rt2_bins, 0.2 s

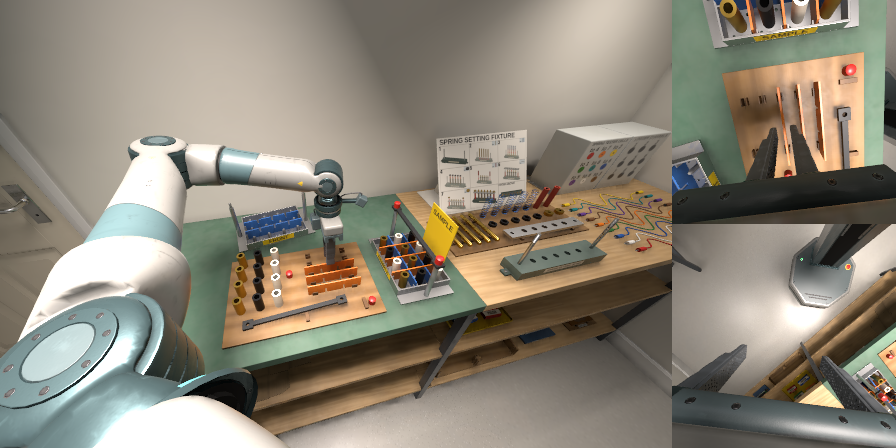R 444 -275 329, 0 0 -100, 0 100 0, 128. L 511 369 71, -1 0 -100, -63 -77 0, 22. Base. Head 37 39. Camera 123 52 602, 62 47 -63, 60 -80 0

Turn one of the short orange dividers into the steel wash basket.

0 128 128 128 128 128 128 0 128 128 118 128 128 128 211 128 128 128 128 128
